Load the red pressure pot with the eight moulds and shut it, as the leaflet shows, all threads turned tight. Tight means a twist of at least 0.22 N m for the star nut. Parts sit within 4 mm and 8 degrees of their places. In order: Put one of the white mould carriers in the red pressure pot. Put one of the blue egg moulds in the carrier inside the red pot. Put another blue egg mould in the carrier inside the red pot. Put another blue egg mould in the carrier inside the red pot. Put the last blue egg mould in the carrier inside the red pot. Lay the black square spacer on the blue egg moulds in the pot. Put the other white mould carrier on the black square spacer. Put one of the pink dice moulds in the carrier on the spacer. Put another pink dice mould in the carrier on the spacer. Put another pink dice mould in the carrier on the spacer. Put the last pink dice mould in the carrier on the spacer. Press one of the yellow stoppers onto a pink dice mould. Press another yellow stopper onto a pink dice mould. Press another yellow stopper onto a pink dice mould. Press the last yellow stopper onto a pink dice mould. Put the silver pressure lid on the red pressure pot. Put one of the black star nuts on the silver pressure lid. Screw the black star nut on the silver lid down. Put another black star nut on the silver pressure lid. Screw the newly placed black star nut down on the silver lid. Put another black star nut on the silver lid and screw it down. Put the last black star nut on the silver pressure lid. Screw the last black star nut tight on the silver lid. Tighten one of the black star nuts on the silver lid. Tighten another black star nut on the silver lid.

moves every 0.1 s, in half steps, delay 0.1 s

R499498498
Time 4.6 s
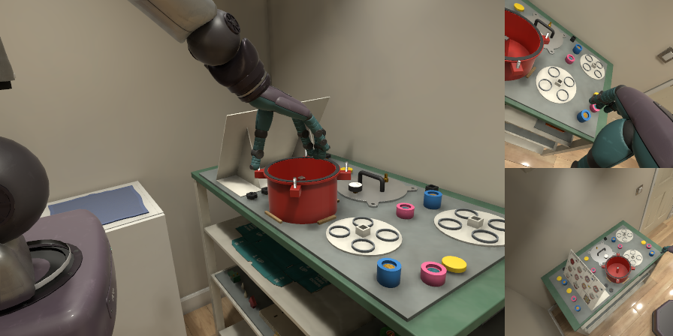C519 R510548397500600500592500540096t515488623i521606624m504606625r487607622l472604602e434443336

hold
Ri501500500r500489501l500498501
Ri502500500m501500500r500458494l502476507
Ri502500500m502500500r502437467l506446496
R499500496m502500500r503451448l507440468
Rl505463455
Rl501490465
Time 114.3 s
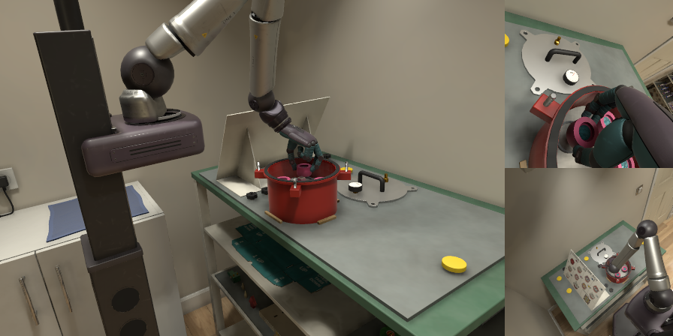C519 R531589494500600500597500475037t515519624i524571626m506571625r490542556l478542551e510459456

hold
hold
R498502499
hold
R498500499
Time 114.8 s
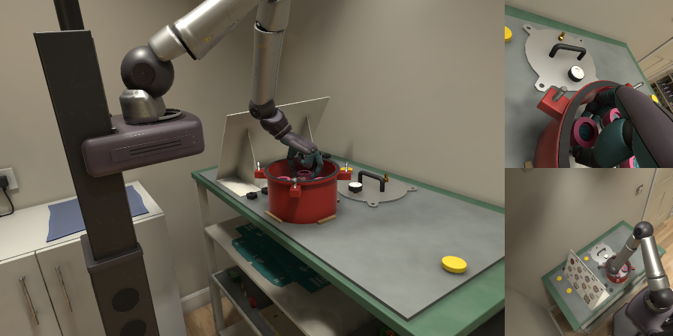C519 R531594495500600500597500475037t515519624i524571626m506571625r490542556l478542551e513464458

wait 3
R498500499
hold
hold
Rt500506499i500497499m500497499
R498500499500498500500t501500500i500500501m500499500
R498498499t500498500i500502500m500502500
R498494499t500496500i500504500m500504500
R496474494500496500500t500490500i500512499m500513500r500499502l500499501e489478484
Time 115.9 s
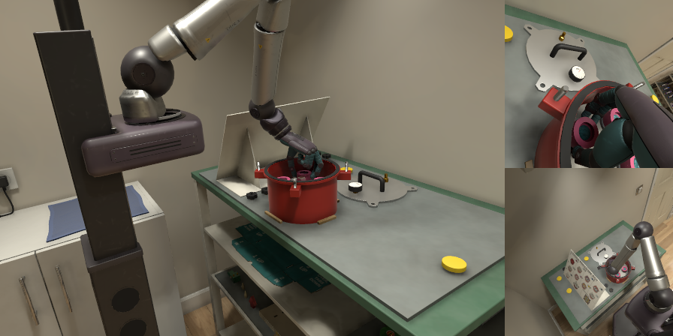C519 R531594495500600500597500475040t516517624i524572626m506571625r490542556l478542551e514465459

R494448494500492500500t500492500r501497503l501498505
R502414501500486500500t500497500i500507500m500507500r500499506l500499504
R516392516500478500500i500501500r500499504l501498504
R542392544500466500500r500500503l501499504
R567410571500456500500r500500502l501499504e448444485
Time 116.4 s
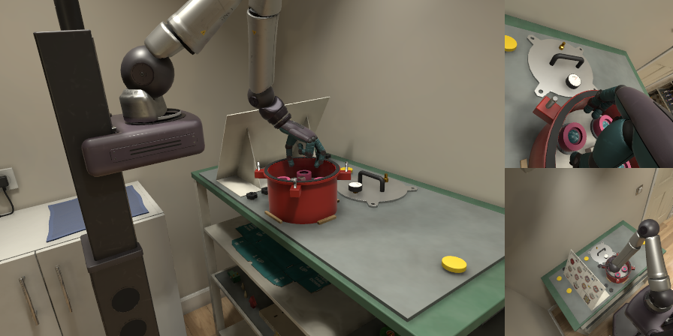C519 R532583495500600500598500482059t516510624i524584625m506583626r490540561l478540555e507454455

R592444598500444500500r500500502e487488496
R608480614500436500500r500500502
R613518622500430500500r500500502
R611548623503428499500r500500502
R604576619503428499500
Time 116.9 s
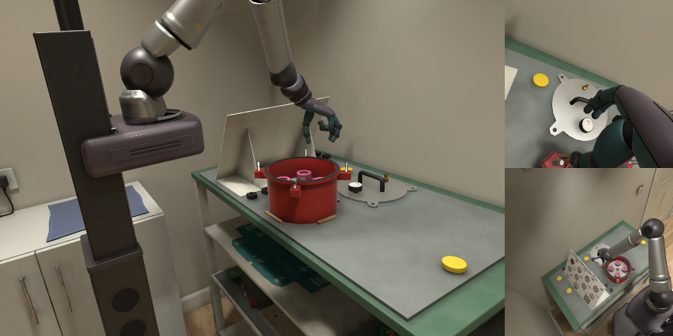C519 R549573514499600499598501519058t515510624i524583625m506583626r490540565l479539559e504451455

R594594609503432499500e571616558
R577594591501444498500
R561584571501456498500
R548574558501464498500e533588547
R542570552501468498500e538600519
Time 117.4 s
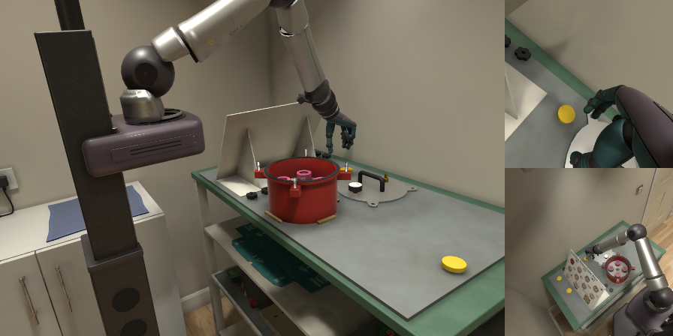C519 R567589535499600499581501558058t515510624i524583625m506583626r490540566l479539559e515470467

R544574551501470498500
R539566540503474499500
R527544526
hold
R501504503501496498500
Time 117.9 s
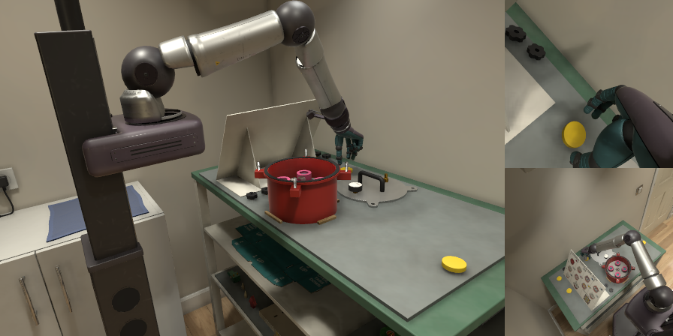C519 R575602544499600500569501573058t515510624i524583625m506583626r490540566l479539559e523492465

hold
R499500497
hold
hold
R499514497t500505500i500495500m500495500
R497530497
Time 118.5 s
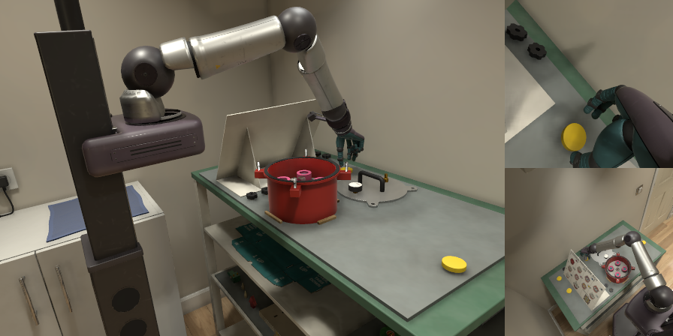C519 R576603545500600500567500574058t515510624i524583625m506583626r490540566l479539559e524494465

R497546497t499505500i500495500m500495500
R499548497t499504500i500495500m500495500
R498538499t500504500i500495500m500495500
R498524499t500504500i500495500m500495500
Rt500504500i500495500m500495500
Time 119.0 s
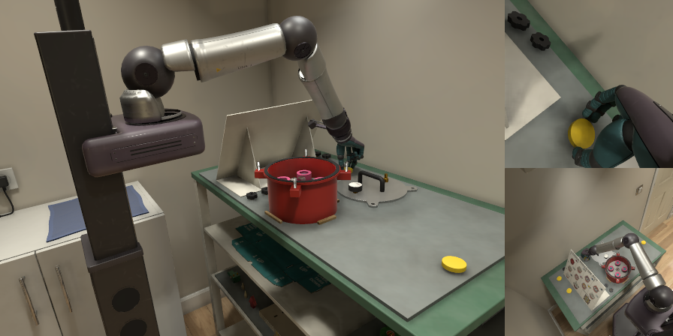C519 R576611545500600500567500574042t515518624i524574625m506574626r490540566l479539559e524500467

Rt500500501i500495500m500494500
R497502497t500502500i500499500m500499500
R497502497t501508499i499498500m500498499r500500499l500501499
Rt501513497i499496499m500496498r500500497l501500498
Rt501514498i499494499m500494498l501500497
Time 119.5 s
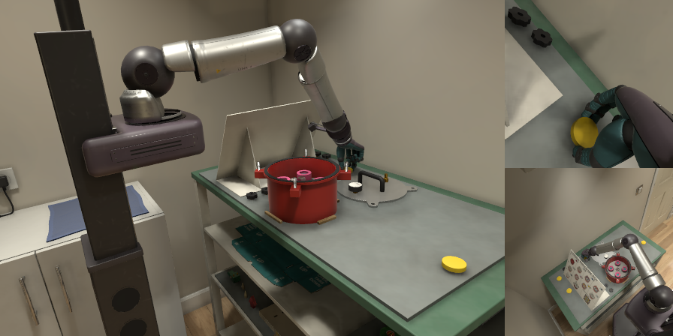C519 R576612545500600500567500574038t515519624i524572626m506572625r490540565l479539558e524500468

Rt501514497i499492498m500492498r500500497l501500497
Rr500500497
R497488497500502500500r500500497l500500498
R494464494500508500500m500493498r500500497l500500498e489454520
R486442485500514500500
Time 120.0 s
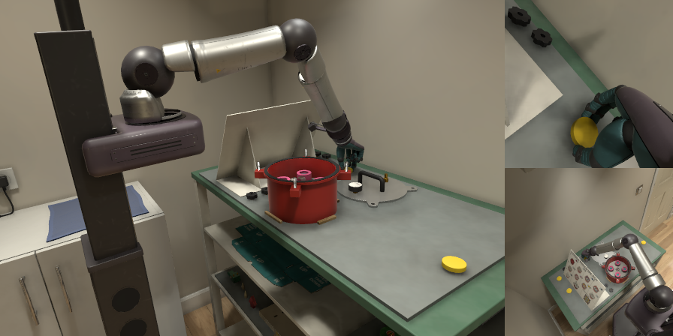C519 R576612544500600500568500574037t515519624i524571625m506571625r490540561l479539555e524500468

R478428472500520500500t500514498r500501497l500501498e466392537
R468426458500524500500e471398505
R453418438500530500500e478404459
R437408416500540500500r500501499l500501499e478402419
R421400396500548500500e468396405
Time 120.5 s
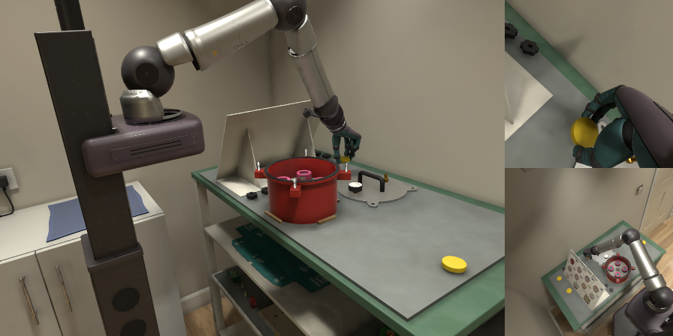C519 R570598537500600500578500562037t515519624i524571625m506571625r490541557l479540552e519481470

R410400386500556500500e456392410
R401408379500560500500r499501499l500501499e446394421
R397418373500564500500e437400435
R394436370500566500500e437412449
R391458371499568502500e443430462
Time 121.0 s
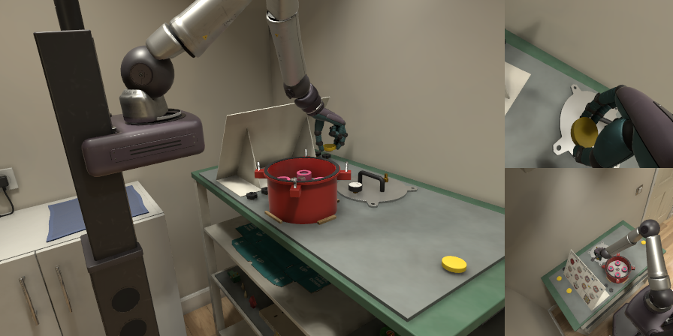C519 R553579515501600501596499528037t515519624i524571625m506571625r490542556l478542551e511461452

R395484379499566502500e462456475
R403512392499562502500e485484487
R417534409497554501500e509512497
R430552426497546501500
R450548448497534501500
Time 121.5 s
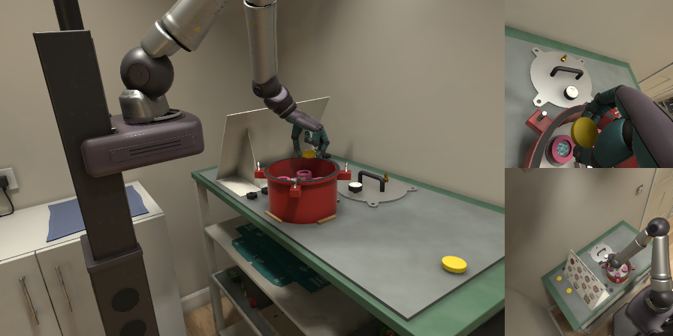C519 R534579493501600501599500486037t515519624i524571625m506571625r490542556l478542551e504452446

R470532471
R485514487
hold
hold
hold
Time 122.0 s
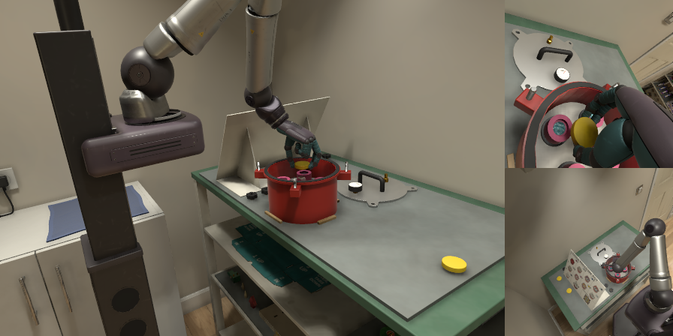C519 R529584488500600500597500475037t515519624i524571625m506571625r490542556l478542551e508457447

R503504511
R506510525
R509520537
R509528537
R506530527
